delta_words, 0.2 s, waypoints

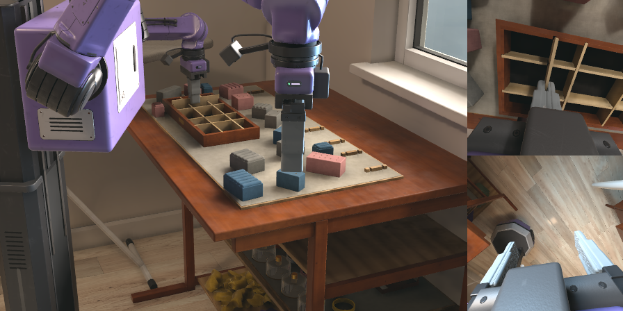R 79 361 919, 0 100 0, -8 0 -100, 94. L -121 625 2004, 1 100 0, 39 0 -92, 3. Base. Camera 679, 0 37 93, 100 1 0

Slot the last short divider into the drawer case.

R right 0 L left 1 down 3 away 2 tipaway 0 close 3 B500500500
